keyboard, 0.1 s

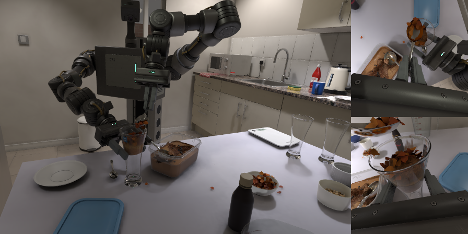R -109 292 577, 74 37 -56, -60 0 -80, 60. L -76 171 657, -7 89 -45, -99 -1 14, 7. Camera 404, 2 29 96, 100 -6 0

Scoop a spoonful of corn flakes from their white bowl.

R> x10 L> a4 r5 s4 i5 q2 j4 x7
